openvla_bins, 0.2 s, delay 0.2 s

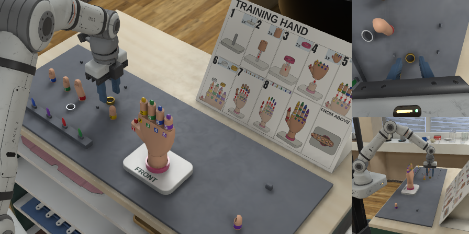R -179 -64 1511, 0 73 68, 64 -53 57, 39. Camera 1906, 0 -73 -68

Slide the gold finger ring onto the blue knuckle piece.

128 131 131 128 128 128 90
